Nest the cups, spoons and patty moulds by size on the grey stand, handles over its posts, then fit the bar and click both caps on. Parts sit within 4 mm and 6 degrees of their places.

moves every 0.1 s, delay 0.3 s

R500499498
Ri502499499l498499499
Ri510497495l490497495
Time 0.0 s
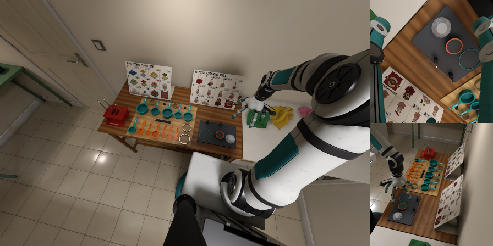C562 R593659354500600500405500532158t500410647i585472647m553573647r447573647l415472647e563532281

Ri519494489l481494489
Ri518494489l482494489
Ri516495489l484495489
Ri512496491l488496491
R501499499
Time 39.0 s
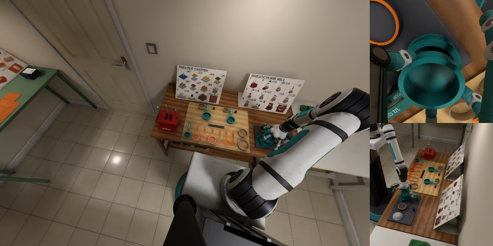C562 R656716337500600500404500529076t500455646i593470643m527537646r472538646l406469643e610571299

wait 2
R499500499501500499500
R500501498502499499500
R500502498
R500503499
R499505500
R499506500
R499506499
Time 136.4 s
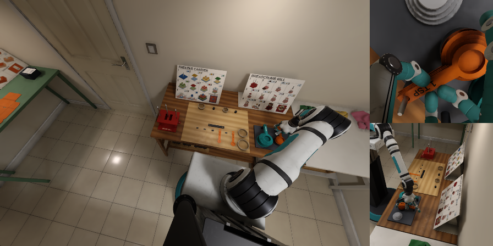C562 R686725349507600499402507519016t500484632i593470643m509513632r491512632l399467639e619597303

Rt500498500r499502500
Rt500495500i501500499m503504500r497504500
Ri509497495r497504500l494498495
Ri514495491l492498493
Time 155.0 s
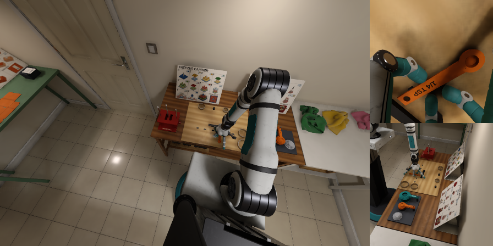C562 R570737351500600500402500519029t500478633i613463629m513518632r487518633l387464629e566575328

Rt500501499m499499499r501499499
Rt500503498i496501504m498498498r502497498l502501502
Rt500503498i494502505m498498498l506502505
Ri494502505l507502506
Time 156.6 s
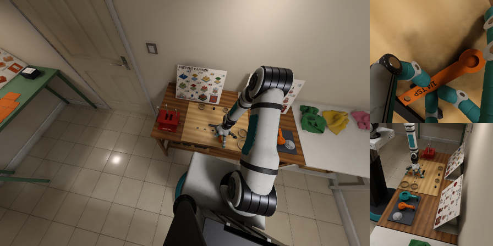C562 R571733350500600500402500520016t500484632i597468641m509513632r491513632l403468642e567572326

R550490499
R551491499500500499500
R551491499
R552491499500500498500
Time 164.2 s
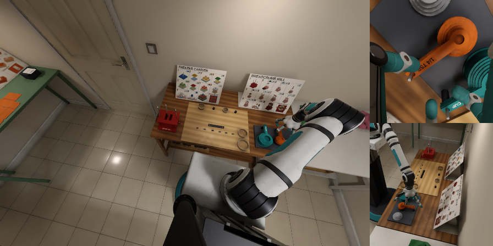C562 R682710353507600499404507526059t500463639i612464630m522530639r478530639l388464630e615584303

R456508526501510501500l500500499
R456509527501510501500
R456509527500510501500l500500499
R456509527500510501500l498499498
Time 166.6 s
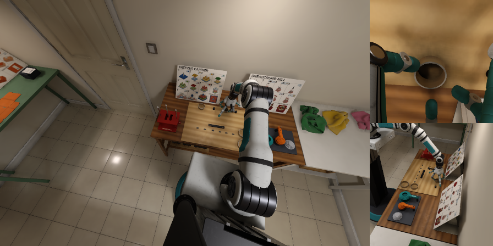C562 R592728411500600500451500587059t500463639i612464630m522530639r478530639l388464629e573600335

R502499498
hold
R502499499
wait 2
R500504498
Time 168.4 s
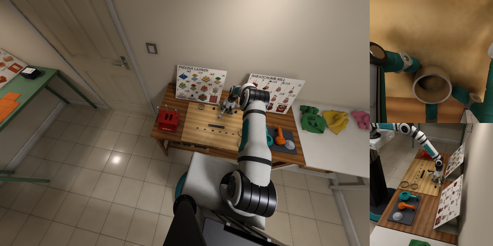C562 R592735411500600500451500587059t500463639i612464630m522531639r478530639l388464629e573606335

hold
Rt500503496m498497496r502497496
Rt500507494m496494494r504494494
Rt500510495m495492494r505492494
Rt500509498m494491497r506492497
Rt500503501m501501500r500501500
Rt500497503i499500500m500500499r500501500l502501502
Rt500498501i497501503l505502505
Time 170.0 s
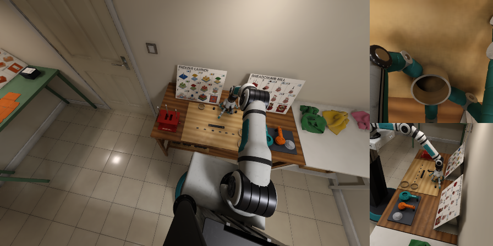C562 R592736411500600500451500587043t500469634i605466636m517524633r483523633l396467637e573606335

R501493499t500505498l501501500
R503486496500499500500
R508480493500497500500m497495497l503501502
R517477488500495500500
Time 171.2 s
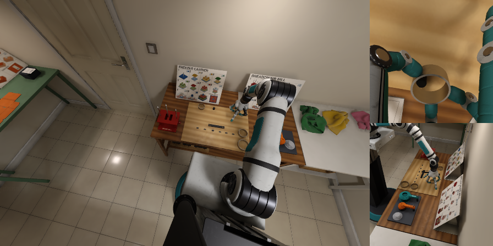C562 R613722396500600500438500579043t500468634i600468640m517523633r483523633l402468640e584589328

R544488467500493499500
R544488467500493500500
R545488467499492500500
R545487467499492500500
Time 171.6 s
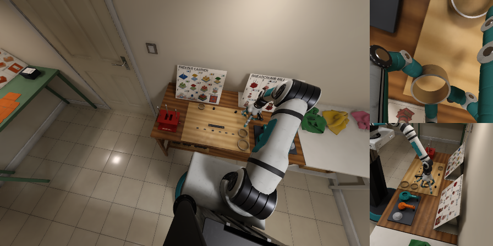C562 R632717382500600500430500571043t500468634i600468640m517523633r483523633l402468640e594582320

R544487467500493500500
R544488467500493499500
R544488467500493499500
R544488467500493500500t500505498r503495497l501500500
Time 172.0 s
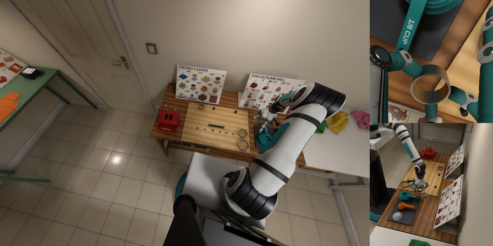C562 R651713368500600500422500563043t500468634i600468640m517523633r483523633l402468640e603579312

R544489467500492500500
R544492467499492499500
R544495467499493499500
R544501467500493500500
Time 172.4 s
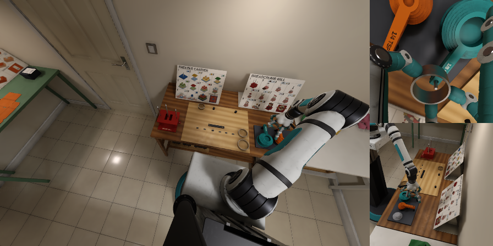C562 R670708354500600500416499554043t500468634i600468640m517523633r483523633l402468641e612578303

R544507467500492500500
R539517470500492500500
R532527476500493499500
R521532484500493499500
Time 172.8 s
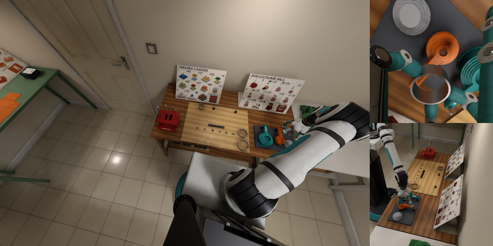C562 R689706340500600500410500544043t500468635i600468640m517523633r483522633l403468641e620583295

R510532492500494499500
R503527497500495499500
R499519499
R499511499
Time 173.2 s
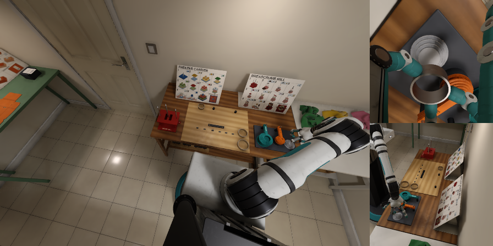C562 R703717330499600500406499533043t500468635i600468640m517523633r483522633l403468641e627598290

hold
hold
hold
hold
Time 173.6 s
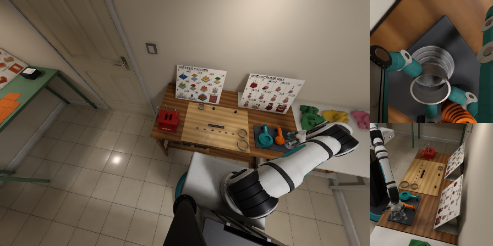C562 R704726329500600500404500529043t500468635i600468640m517523633r483522633l403468641e629607290

hold
R498499500
R497498500
R497498500
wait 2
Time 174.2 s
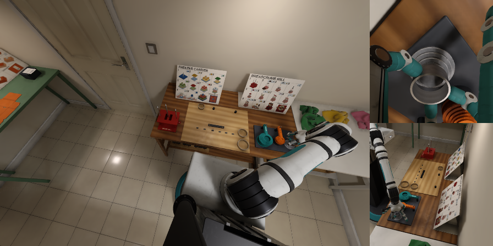C562 R704726329500600500404500529043t500468635i600468640m517523633r483522633l403468641e629607291

R499501499
R499502498
R499503498
R499503499
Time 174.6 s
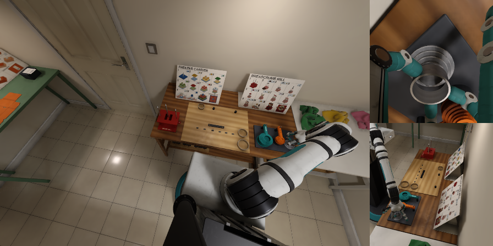C562 R704726329500600500404500529043t500468635i600468640m517523633r483522633l403468641e629606291

R498504500
R498503500
R499503499
R499502499
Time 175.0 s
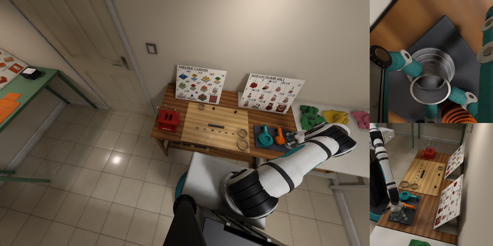C562 R704728329500600500404500529043t500468635i600468640m517523633r483522633l403468641e629608291

hold
hold
Rt500504498i503499498m498496498r503497498
Rt500501499i501500499m499499499r501499499
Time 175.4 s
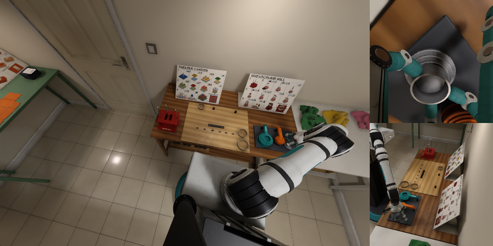C562 R704730329500600500404500529043t500468635i600468640m517523633r483522633l403468641e629610291

Rt500500501i500500501m500501500r499500500
Rt500499500m500501500r499501500
Rt500500501m501501500
Rt500499501r500501500
Rt500496505m502502500r498503500
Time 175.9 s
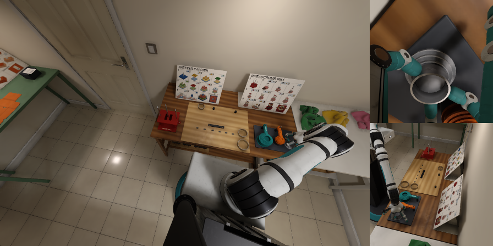C562 R704730329500600500404500529045t500467635i601467639m518523633r482523633l403468641e629610291

Rt500491508i506498496m505507506r495507506l495498497
Rt500491510i509497493m505508510r494509510l490497494
Ri507498495m503505507r497505507l488496492
Rt500499502i506498495m503505506r497505506l491497493
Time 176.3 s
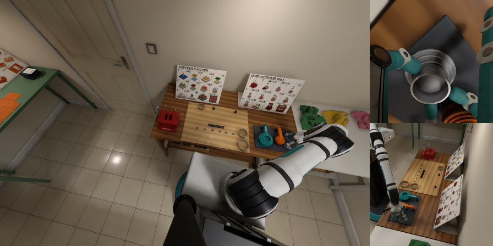C562 R704730329500600500404500529050t500463639i599468641m519525634r481525633l403468641e629609291

Rt500501499i507498494l495498495
Ri506498494
Rt500501499l497499497
Rt500500499i502499498
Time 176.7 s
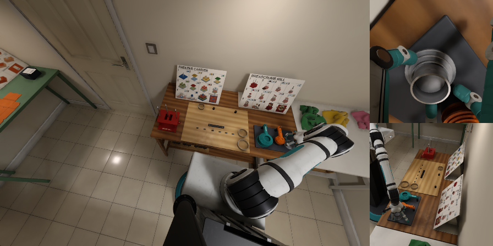C562 R704730329500600500404500529068t500457647i607465634m524533644r476533643l391464632e629609291

Ri504499496
Ri504499496l496499496
hold
Ri502499498
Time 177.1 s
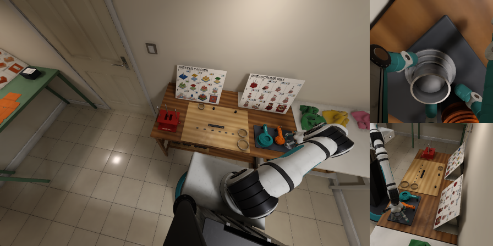C562 R704730329500600500404500529070t500458645i610464632m526535645r475535645l390464632e629609291

R499494499
R499488499i504498496
R498480500i503499497
R496473501500501500500i501499498
R487467506500502500500
R476466512500504500500
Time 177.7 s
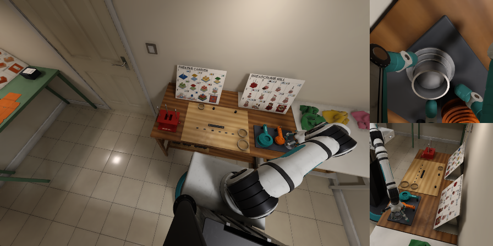C562 R704727329500600500404500529070t500457645i612463630m526535645r475535645l390464631e629608290

R464473519500505500500i501500500
R455484523499505500500
R451494525499505501500
R451499526500505501500
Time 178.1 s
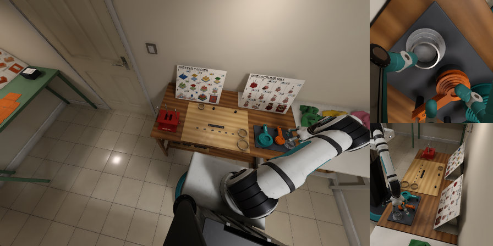C562 R697714333501600500406500533070t500457645i612463629m525535645r475535645l390464631e626594292

R451501526500505500500
R450502525500505500500
R450502525501505501500
R451502526501505501500
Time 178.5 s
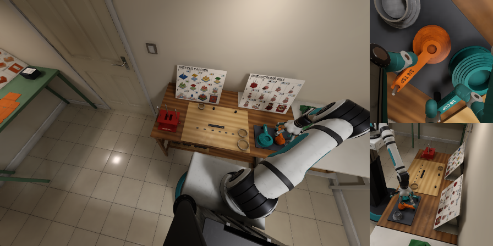C562 R677712344500600499409500541070t500457645i613463629m525535645r475535645l390464631e617582298

R451502526500505500500
R450503525500505500500
R451502525500505500500
R451502526500505501500
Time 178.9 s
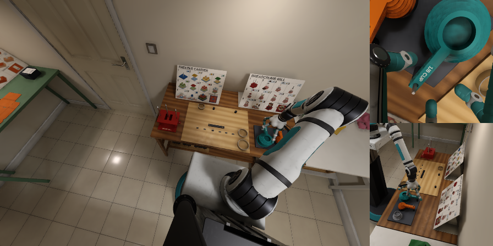C562 R656713356500600500412500548070t500457645i613463629m525535645r475535645l390464631e608576305

R451503526500505501500
R451503525501505500500
R452502525501505500500
R452502525500505501500
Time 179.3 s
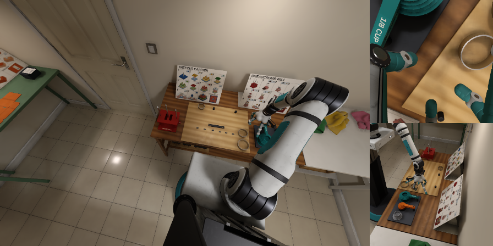C562 R635715367500600499416501554070t500457645i613463629m525535645r475535645l390464631e598574313

R451503525500504501500
R451503525501504500500
R452502526501505500500
R452502525500505501500
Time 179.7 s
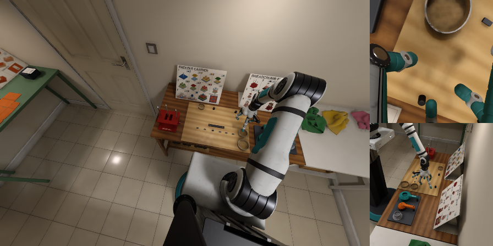C562 R615716379500600499420501560070t500457645i613463629m525535645r475535645l390464631e587574320

R452502525500505501500
R452503525501505500500
R452503525501505500500
R452502525500505501500
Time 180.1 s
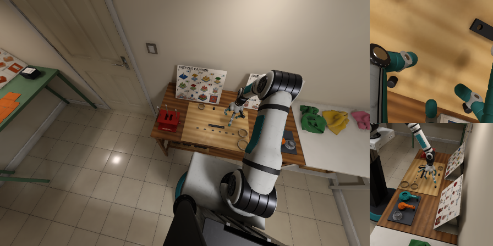C562 R594718390500600499425501566070t500457645i613463629m525535645r475535645l390464631e576577326

R452502525500505501500
R452502525501505500500
R452502525501505500500
R453503525500505501500
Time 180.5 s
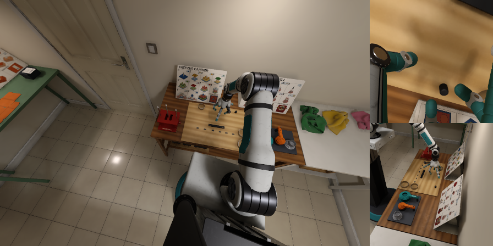C562 R573719402500600499430501572070t500457645i613463629m525535645r475535645l390464631e564582331

R455503524500505501500
R458504522501505500500
R464506518501505500500
R473509513501504501500
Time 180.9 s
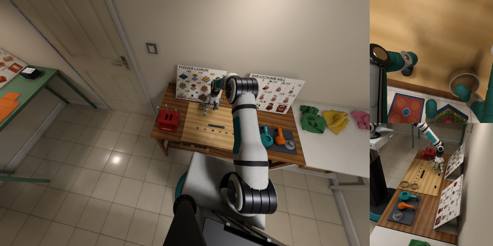C562 R553721413500600499436501577070t500457645i613463629m525535645r475535645l389464631e553590335

R484510508501503501500
R494510503
R499506500500501500500
R500501499
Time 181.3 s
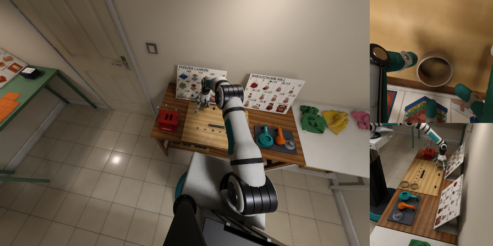C562 R539724421500600500441501581070t500457645i613463629m525535645r475535645l389464631e545601337

hold
hold
hold
hold
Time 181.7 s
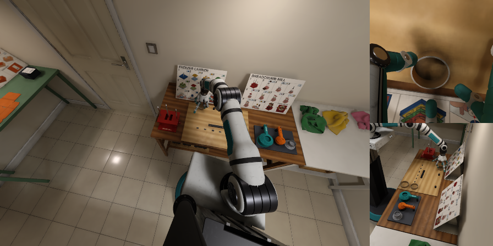C562 R537727421500600499442501582070t500457645i613463629m525535645r475535645l389464631e544606338

R502499498
hold
R502499498
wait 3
R501503498501500500500
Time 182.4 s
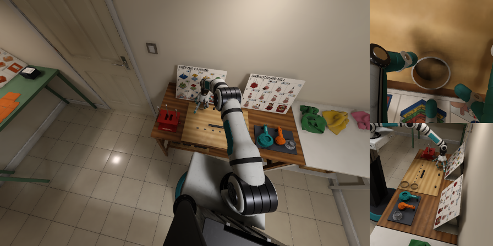C562 R538727421500600500442501582070t500457645i613463629m525535645r475535645l389464631e545606338

R502508498501500501500
R502510498
R501509499
R500507499
R500506499
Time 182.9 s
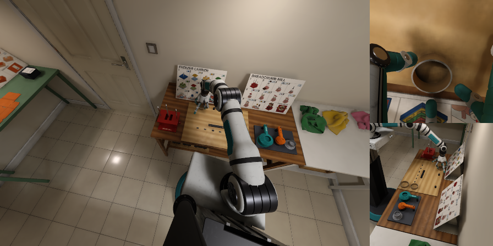C562 R538729421500600500442500582070t500457645i613463629m525535645r475535645l389464631e545606338

R501505498
R501504498
hold
hold
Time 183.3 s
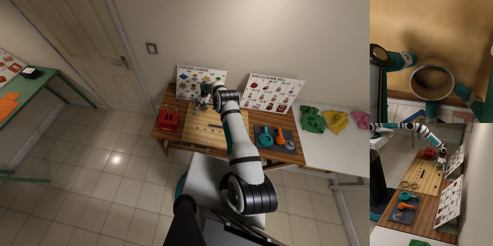C562 R538733421500600500442500582070t500457645i613463629m525535645r475535645l389464631e545610338

hold
Rt500504496m497497496r503497496l498499498
Rt500507492m495494492r505494492
Rt500510489m494492489r506492489
Rt500510492m494492492r506492492
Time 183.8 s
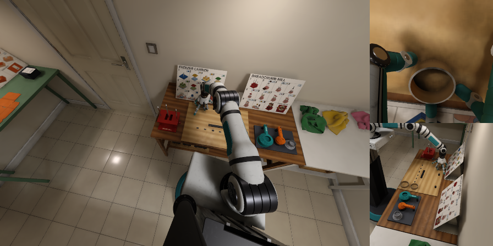C562 R538734421500600500442500582070t500457645i613463629m525535645r475535645l389464631e545611338

Rt500507498m500500501r500500501l499500499
Rt500502503i497501503m500499503r500499503l502501501
Ri495502505m499498502l504501503
Ri494502505m497495498r502496498l504501503
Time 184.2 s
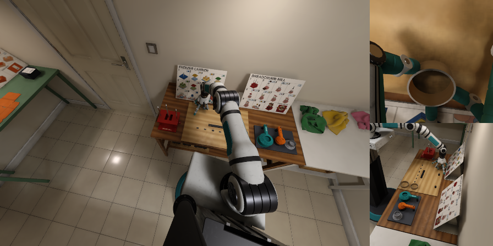C562 R538734421500600500442500582056t500464636i613463629m521529636r479529636l388463630e545611338

Rt500503498i495502505l502501502
hold
Rt500504497i495502504m499498499r502499499l499500499
hold
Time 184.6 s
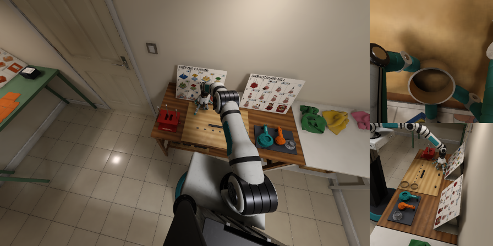C562 R538734421500600500442500582057t500463640i607465634m521529638r479529638l396466637e545611338

hold
Rl502501501
R501497499m498497499l504501502
R501493499
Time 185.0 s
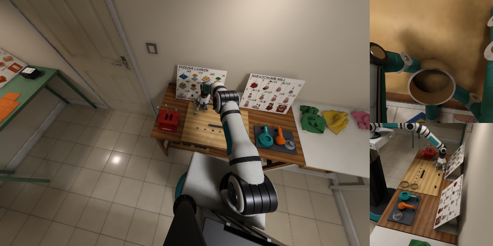C562 R538734421500600500442500582057t500464638i603467638m522530638r479529638l396466637e545611338

R505488496500499500500l504501503
R513484491500497500500
R524485486500496500500
R534488481500496500500
R541490477500495500500
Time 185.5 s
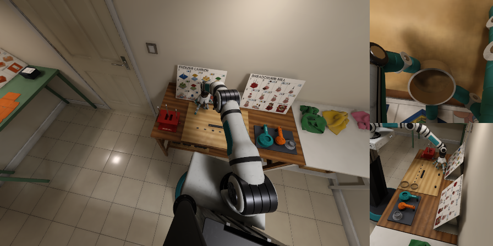C562 R539732421500600500442500581057t500464638i602467638m522530638r479530638l400467639e545608338

R546490474500495500500
R548491473500495500500
R549491472500495500500
R549491472499495499500
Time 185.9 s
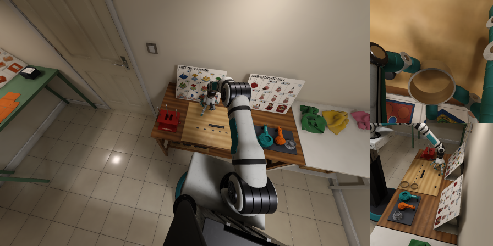C562 R552727413500600501437499577057t500464638i602467638m522530638r479530638l402468641e552596336

R549490473499496499500
R548491473500496500500
R548491473500495500500
R549491472500495499500
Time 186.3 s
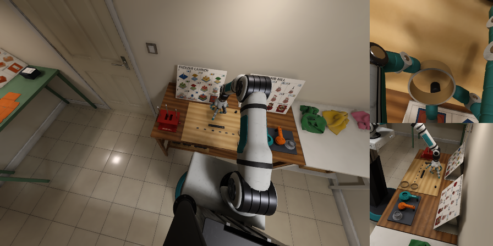C562 R572723402500600501431499572057t500464638i602467638m522530638r479530638l402468641e563586333

R549491473500495499500
R548491472499495500500
R548491473499495500500i499500500m497498499r501498500l499500499
R549491473500495500500
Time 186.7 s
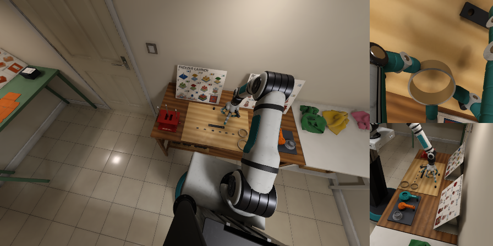C562 R593720391500600501426499567057t500464638i602467638m522530638r479530638l402468641e574579327

R549491473500495499500i498500501
R549491473500495499500i497501502l501500500
R548491473499496500500
R548491473499496500500
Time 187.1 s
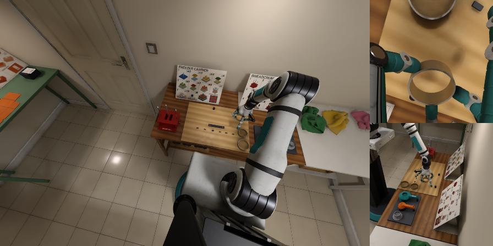C562 R614716379499600501421499561057t500464638i601467639m521530638r479530638l402468641e586574321

R548491473500495499500
R548491473500495499500
R548491473500495500500
R548492473500495500500
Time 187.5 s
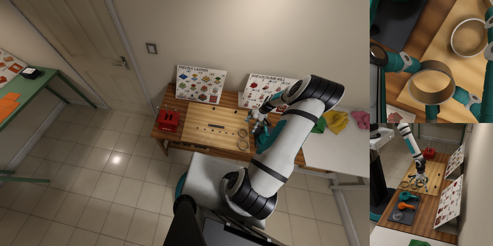C562 R634713368499600500417500556057t500464638i598468640m521530638r478530638l403468641e596573314

R548491473500495499500
R547491473500495499500
R547491473500496500500
R548492473500496500500
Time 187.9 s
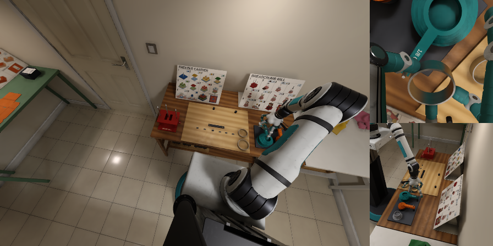C562 R655710357499600500413499549057t500464638i598468641m521530638r478530638l403468641e606573306

R548493473499495499500
R548496473499495499500
R547500473500495499500
R544508474500495500500
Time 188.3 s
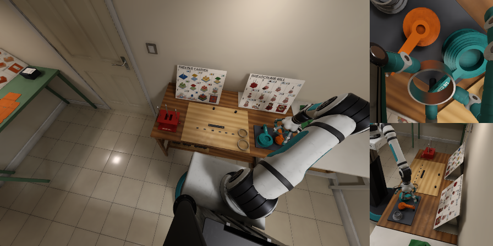C562 R676706345499600501410499543057t500464638i598468641m521530638r478530638l403468641e614577298

R539517477500495500500
R530524483500495499500
R517527490500496499500
R506525496500497499500
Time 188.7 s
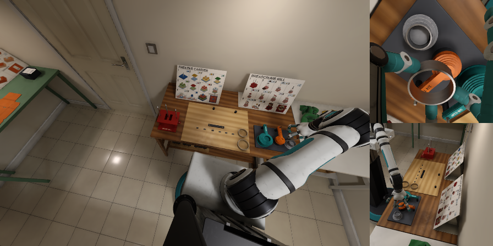C562 R696707334499600500407499536057t500464638i598468641m521530638r478530638l403468641e623587292

R501519498
R499510499
hold
hold
